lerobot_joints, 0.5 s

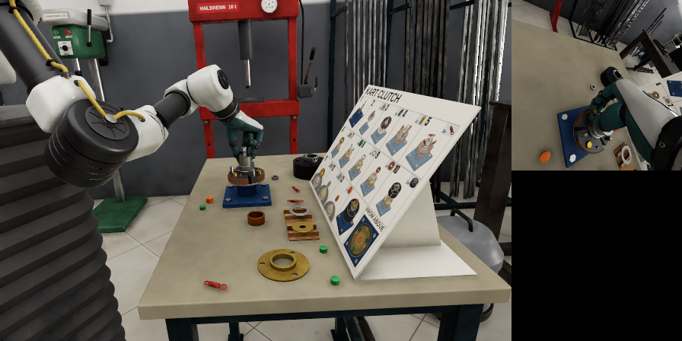R joints -12 42 120 22 -69 33, 401 -387 947, 0 0 -100, 98 -20 0, 2, tips 15 37 124, 24 53 125, 6 55 125, -10 42 56, -22 41 51. Torso joints 443. Base. Camera -266 -826 1185, 81 49 -32, 50 -86 -5
{"j1.pos": -11.8, "j2.pos": 42.3, "j3.pos": 119.7, "j4.pos": 22.2, "j5.pos": -69.1, "j6.pos": 33.5, "grip.pos": 2, "thumb_x.pos": 14.9, "thumb_y.pos": 36.5, "thumb_z.pos": 123.5, "index_x.pos": 24.0, "index_y.pos": 52.8, "index_z.pos": 125.1, "middle_x.pos": 6.0, "middle_y.pos": 54.9, "middle_z.pos": 125.2, "ring_x.pos": -10.4, "ring_y.pos": 42.2, "ring_z.pos": 56.0, "little_x.pos": -21.7, "little_y.pos": 40.9, "little_z.pos": 51.1, "t1.pos": 443.1, "forward.pos": 0.0, "left.pos": 0.0, "turn_left.pos": 0.0}

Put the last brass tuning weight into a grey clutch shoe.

{"j1.pos": -11.1, "j2.pos": 41.1, "j3.pos": 119.3, "j4.pos": 21.7, "j5.pos": -69.8, "j6.pos": 32.6, "grip.pos": 0, "thumb_x.pos": 16.2, "thumb_y.pos": 46.2, "thumb_z.pos": 120.6, "index_x.pos": 22.5, "index_y.pos": 47.6, "index_z.pos": 123.2, "middle_x.pos": 5.8, "middle_y.pos": 49.7, "middle_z.pos": 122.9, "ring_x.pos": -10.6, "ring_y.pos": 42.5, "ring_z.pos": 55.8, "little_x.pos": -21.7, "little_y.pos": 41.9, "little_z.pos": 51.1, "t1.pos": 443.1, "forward.pos": 0.0, "left.pos": -0.3, "turn_left.pos": 0.0}
